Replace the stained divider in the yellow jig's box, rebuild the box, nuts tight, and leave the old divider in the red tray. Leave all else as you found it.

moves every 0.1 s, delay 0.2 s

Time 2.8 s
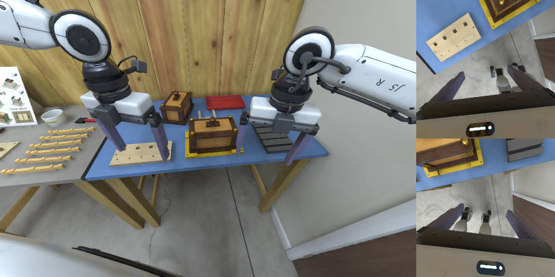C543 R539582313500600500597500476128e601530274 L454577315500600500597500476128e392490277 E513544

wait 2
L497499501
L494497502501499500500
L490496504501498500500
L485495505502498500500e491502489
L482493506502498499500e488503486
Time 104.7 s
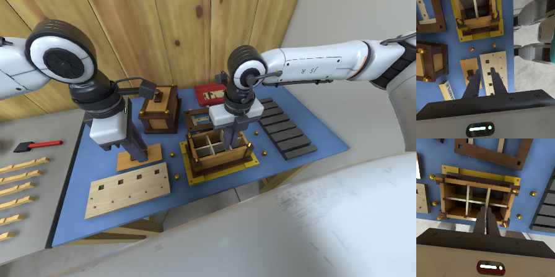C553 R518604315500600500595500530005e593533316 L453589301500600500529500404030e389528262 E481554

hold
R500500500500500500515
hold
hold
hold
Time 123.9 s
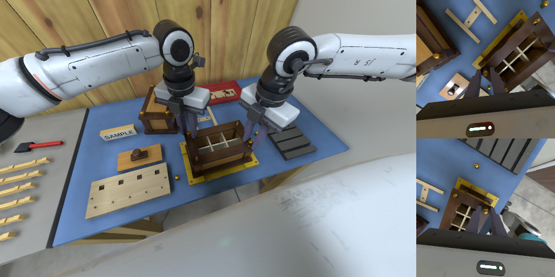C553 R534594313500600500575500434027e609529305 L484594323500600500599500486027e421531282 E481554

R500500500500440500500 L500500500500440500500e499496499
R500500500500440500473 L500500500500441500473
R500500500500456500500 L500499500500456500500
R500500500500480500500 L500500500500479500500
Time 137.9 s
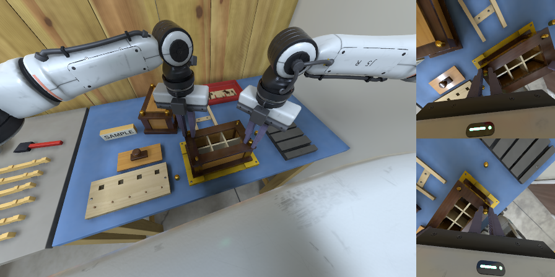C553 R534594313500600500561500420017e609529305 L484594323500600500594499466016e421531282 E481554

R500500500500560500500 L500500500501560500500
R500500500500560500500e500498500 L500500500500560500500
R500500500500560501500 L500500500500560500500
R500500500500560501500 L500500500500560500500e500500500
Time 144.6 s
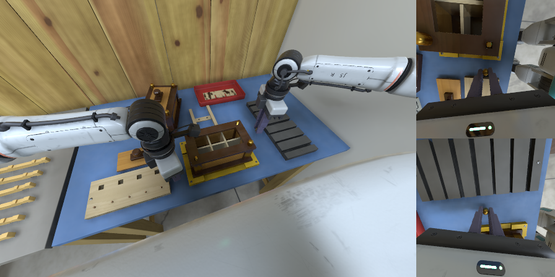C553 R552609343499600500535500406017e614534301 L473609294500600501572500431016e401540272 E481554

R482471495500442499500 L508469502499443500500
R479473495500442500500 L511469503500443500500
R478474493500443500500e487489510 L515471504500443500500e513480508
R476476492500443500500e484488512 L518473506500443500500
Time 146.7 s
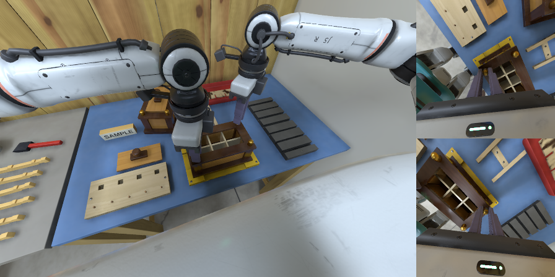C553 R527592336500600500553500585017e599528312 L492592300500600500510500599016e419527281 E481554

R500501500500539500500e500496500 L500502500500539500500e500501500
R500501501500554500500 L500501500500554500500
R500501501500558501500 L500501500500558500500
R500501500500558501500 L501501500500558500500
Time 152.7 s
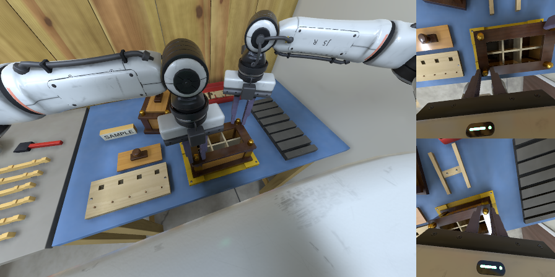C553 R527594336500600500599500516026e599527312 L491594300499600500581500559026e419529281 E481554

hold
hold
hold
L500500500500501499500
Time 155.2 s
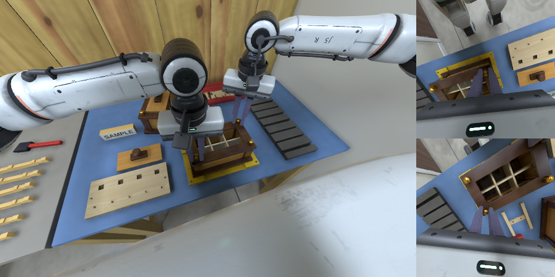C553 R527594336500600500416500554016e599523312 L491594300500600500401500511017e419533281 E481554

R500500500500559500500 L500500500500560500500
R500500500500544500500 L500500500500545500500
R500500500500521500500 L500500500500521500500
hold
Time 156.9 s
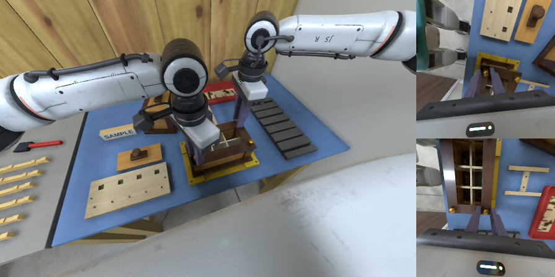C553 R527594336500600500460500591027e599523312 L491594300500600500423500564027e419534281 E481554

R500500501500440500500 L500500500500440500500
R500500500501440500500e500500500 L500500500500440500500e501496499
R500500500501440500500 L500500500500440500500
R500500500500440500500 L500500500500440500500
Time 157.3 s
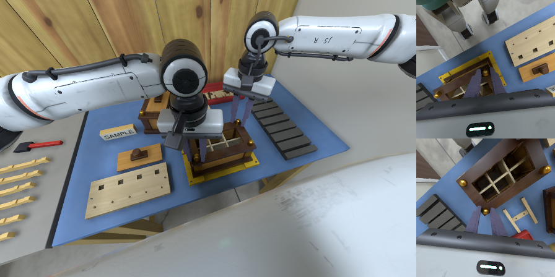C553 R527594336500600500401500515027e599524312 L492594300500600500405500469027e419533281 E481554

R500500500500440500500 L500500500500440500500
R500500500500440500500e500500500 L500500500499440501500e501497500
R500500500500440500500 L500500499499440500500
R500500500500440500500 L500500500500440500500
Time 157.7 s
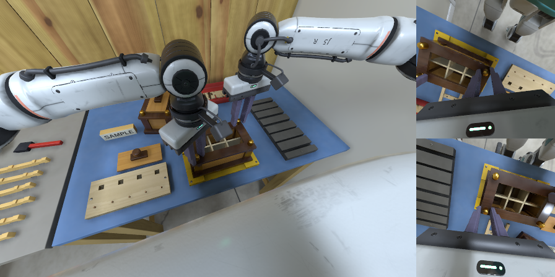C553 R527594336500600500420500440027e599525312 L491594300500600500455500411027e419533281 E481554

R500500500500440500500 L500500500500440500500
R500500500500440500500 L500500500500440500500e501494500
R500500500500440500500e500499500 L500500500500440500500
R500500500500440500500 L500499500500440500500
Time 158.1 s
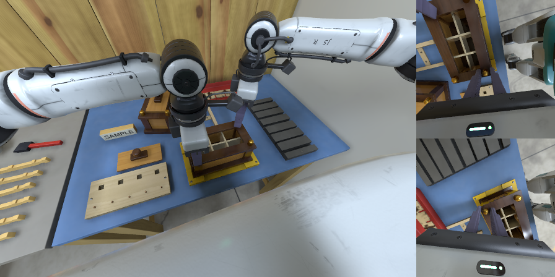C553 R527594336500600500497500400027e599526312 L492594300500600500542500409027e419532281 E481554

R500500500500440500500 L500500500499440500500
R500500500500440500500 L500500500499440500500
R500500500500440500500 L500500500500440500500
R500500500500440500500e500500500 L500500500500440500500
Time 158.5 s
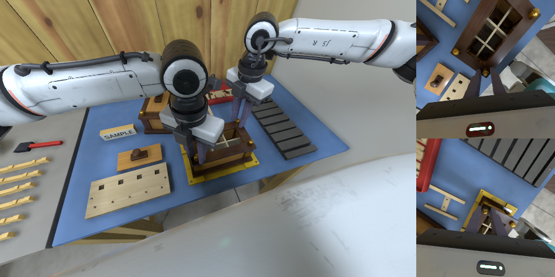C553 R527594336500600500583500444027e599527312 L492594300500600500599500487027e419531281 E481554

R500500500500441500473 L500500500500440500473
R500500500500456500500 L499500500500456500500e501496500
R500500500500480500500 L500500500500480500500
R500500500500495500500
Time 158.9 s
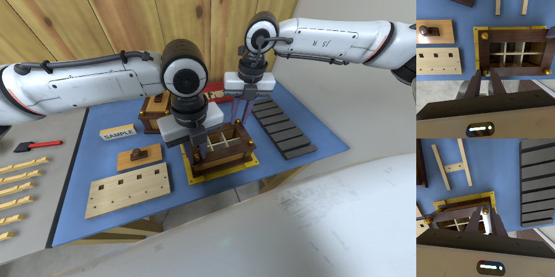C553 R527594336500600500599500516027e599528312 L491594300500600500581500559026e419530281 E481554

hold
hold
hold
R500500500500516500500 L500500500500516500500
R500500500500540500500 L500500500500540500500
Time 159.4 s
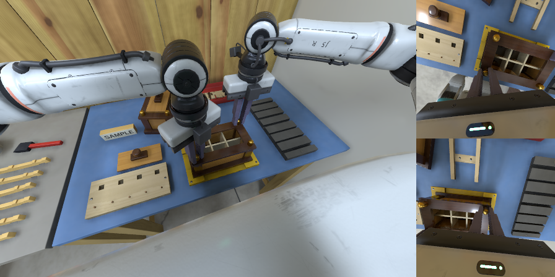C553 R527594336500600500597500526016e599528312 L491594300500600500575500566017e419529281 E481554

R500500500500555500500e499497500 L500500500500555500500
R500500500500559500500 L500500500500559500500
R500500500500560500500 L500500500500560500500e500501500
R500500500500560500500 L500500500500560500500
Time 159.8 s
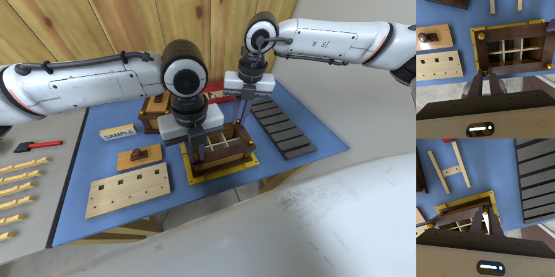C553 R527594336500600500590500456016e599527312 L491594300500600500600500500017e419531281 E481554

R500500500500560500500 L500500500500560500500
R500500500500560500500e501496499 L500500500500560500500
R500500500500560500500 L500500500500560500500
R500500500500560500500 L500500500500560500500e500500500
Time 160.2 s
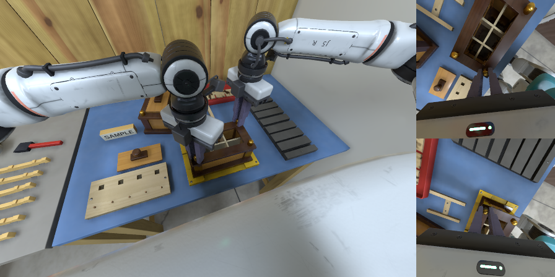C553 R527594336500600500521500402016e599526312 L491594300500600500562500422017e419532281 E481554

R500500500500560500500 L500500500500560500500
R500500500500560500500 L500500500500560500500
R500500500500560500500e501496499 L500500500500560500500
R500500500500560500500 L500500500500560500500
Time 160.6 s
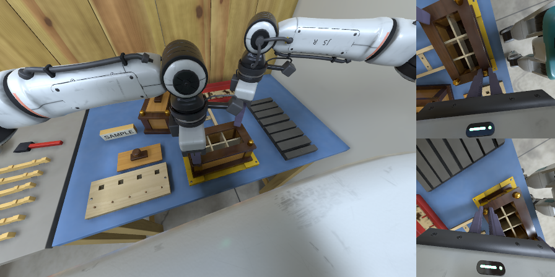C553 R527594336500600500446500416016e599526312 L491594300500600500489500401017e419533281 E481554

R500500500500560500500 L500500499500560500500
R500500500500560500500 L500500499500560500500e500500500
R500500500500560500500 L500500500500560500500
R500500500500560500500 L500500500500560500500
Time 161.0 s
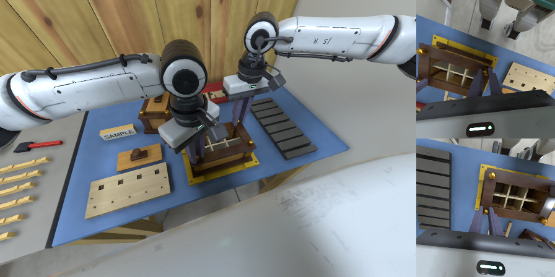C553 R527594336500600500400500501016e599524312 L491594300500600500410500457017e419534281 E481554

R500500500500560500500e501497499 L500500500500560500500
R500500500500560500500 L500500500500560500500e500499500
R500500500500560500500 L500500500500560500500
R500500500500560500500 L500500500500560500500
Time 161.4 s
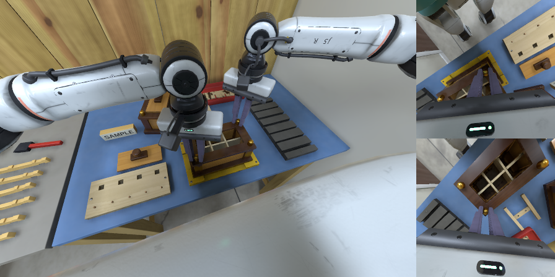C553 R527594336500600500430500572016e599523312 L491594300500600500406500533017e419534281 E481554

R500500500500545500500e501496499 L500500500500544500500
R500500500500521500500 L500500500500520500500
L500500500500505500500
hold
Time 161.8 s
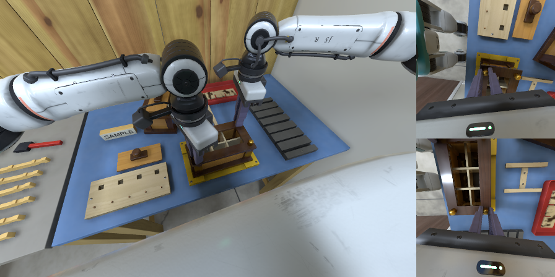C553 R527594336500600500497500600016e598522312 L491594300500600500452500588017e419534281 E481554

R500500500500500500511 L500500500500500500510
hold
hold
hold
hold
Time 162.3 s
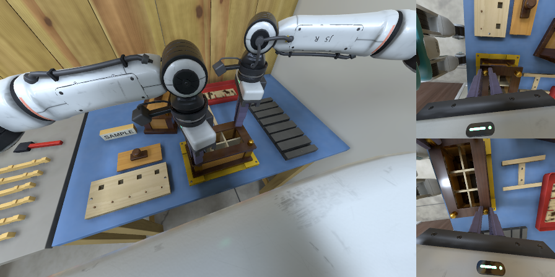C553 R527594336500600500498500600028e598522312 L491594300500600500453500588024e419534281 E481554

hold
R500500500500499500500
R500500500500484500500 L500500500500484500500
R500500500500460500500 L500500500500460500500
R500500500500445500500e501503500 L500500500500445500500e500496500
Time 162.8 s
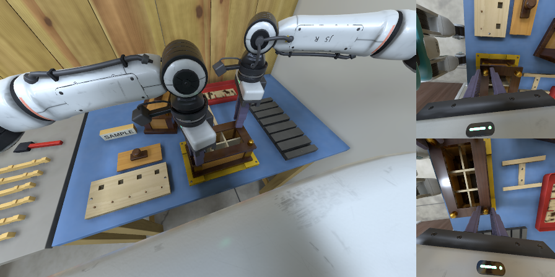C553 R527594336500600500488500599027e598522312 L491594300500600500445500583027e419535281 E481554

R500500500500441500500 L500500500500441500500
R500500500500440500500 L500500500500440500500
R500500501500440500500e501501500 L500500500500440500500
R500500501500440500500 L500500500500440500500
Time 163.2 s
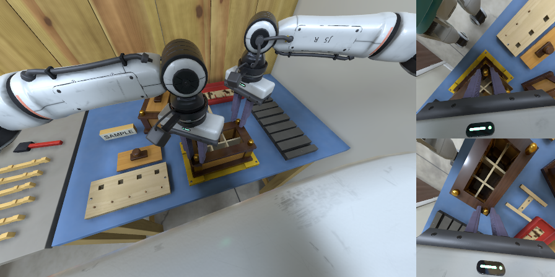C553 R527594336500600500417500556027e598524312 L491594300500600500401500513027e419534281 E481554

R500500500501440500500 L500500500500440500500
R500501499500440500500 L500501500499440500500e501496500
R500500500500440500500e502500499 L500500500499440500500
R500500500500440500500 L499500500500440501500
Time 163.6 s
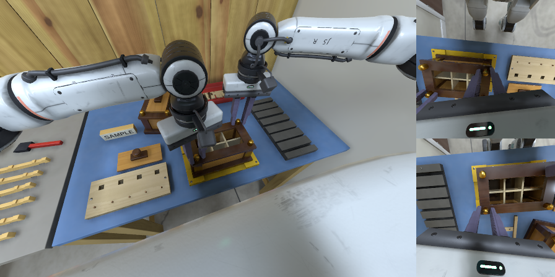C553 R527594336500600500408500460027e598525312 L491594300500600500436500423027e419533281 E481554

R500500500500440500500 L500500500500440501500
R500500500500440500500 L500500500500440500500
R500500500500440500500e500500500 L500500500500440500500
R500500500500440500500 L500500500500440500500
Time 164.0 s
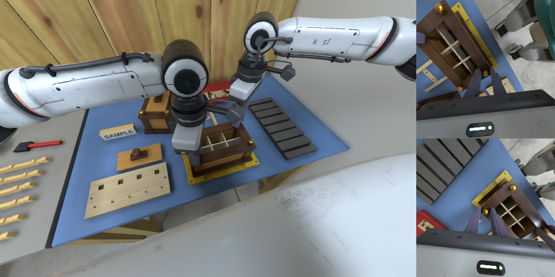C553 R527594336500600500464500407027e599526312 L491594300500600500509500400027e419532281 E481554

R500500500500440500500 L500500500500440500500
R501500500500440500500 L500500500500440500500e501495500
R500500500500440500500 L500500500500440500500
R500500500500440500500e500500500 L500500500500440500500
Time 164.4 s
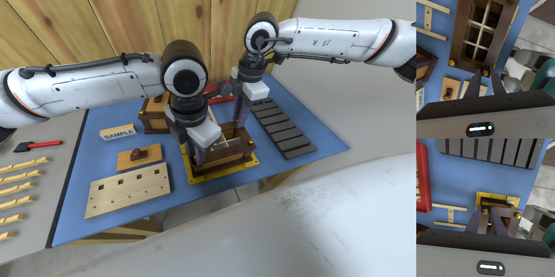C553 R528594336500600500551500414027e599526312 L491594300500600500584500445027e419531281 E481554

R500500500500440500500 L500500499500440500500
R500500500500440500500 L500500500500440500500
R500501500500441500473 L500500500500441500473
R500500500500456500500 L500500500500456500500
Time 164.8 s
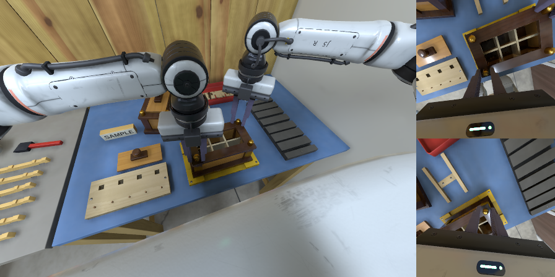C553 R527595336500600500600500497027e599528312 L491594300500600500591500542027e419530281 E481554

R500500500500479499500 L500500500500479500500
hold
R500500500500500500500
R500500500500516500500e501495499 L500500500500516500500
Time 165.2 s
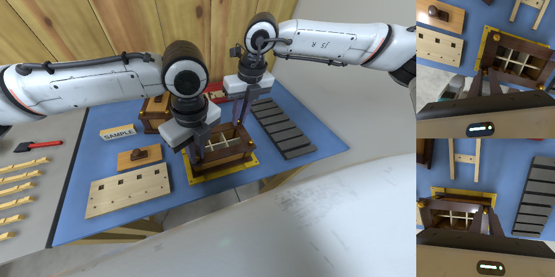C553 R527594336500600500596500526017e599528312 L491594300500600500575500567017e419530281 E481554

R500500500500540500500 L500500500500540500500e500500500
R500500500500555500500 L500500500500555499500
R500500500500560500500 L500500500500560500500
R500500500500560500500 L500500500500560500500
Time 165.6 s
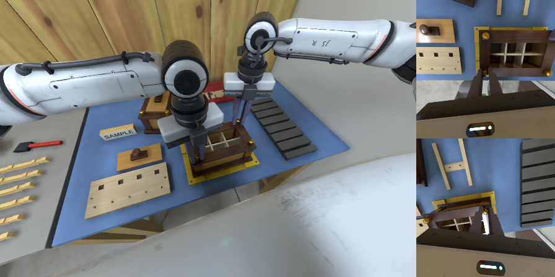C553 R527595336500600500594500466017e599527312 L491594300500600500599500512017e419531281 E481554

R500500500500560500500 L500500500500560500500e500501500
R500500500500560500500 L500500500500560500500
R500500500500560500500e501496499 L500500500500560500500
R500500500500560500500 L500500500500560500500
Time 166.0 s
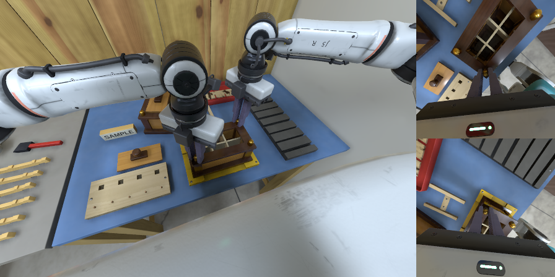C553 R527594336500600500532500405017e599527312 L491594300500600500571500429017e419532281 E481554

R500500500500560500500 L500500500500560500500
R500500500500560500500 L500500500500560500500e500500500
R500500500500560500500 L500500499500560500500
R500500500500560500500e501495499 L500500499500560500500
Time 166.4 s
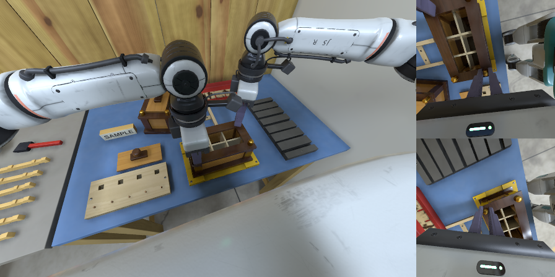C553 R527595336500600500446500416017e599526312 L491594300500600500489500401017e419533281 E481554

R500500500500560500500 L500500500500560500500
R500500500500560500500 L500500500499560500500
R500500500500560500500 L500500500500560501500
R500500500500560500500 L500500499500560500500e500499500
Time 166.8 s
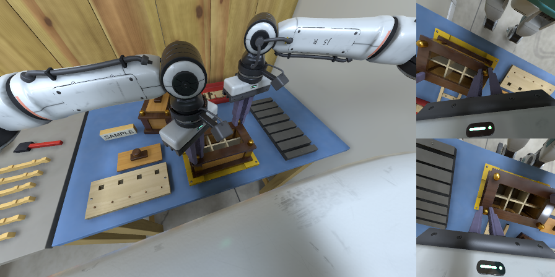C553 R527595336500600500402500479017e599525312 L491594300500600500422500438017e419534281 E481554

R500500500500560500500 L500500499500560500500
R500500500500561500500e500495499 L500500500500561500500
R500500500500561500500 L500500500500561500500
R500500500500561500500 L501500501500561500500e500498500
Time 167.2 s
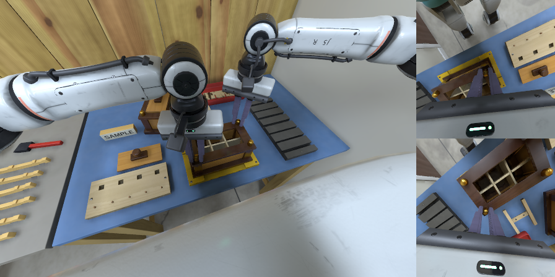C553 R528594336500600500430500571017e599523312 L491594300500600500405500532017e419534282 E481554

R500500501500561500500 L501500500500561500500
R500500500500546500500 L501500500500545500500
R500500500500521500500 L501500499500522499500
hold
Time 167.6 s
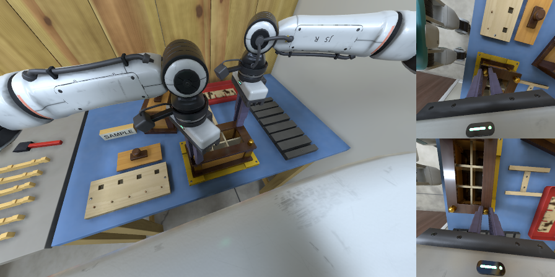C553 R528594336500600500492500600017e598522312 L491594300499600500448499585017e419534282 E481554

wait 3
R500500501500501500513 L500500499499500500513
hold
hold
R500500500 L500500500500500500500
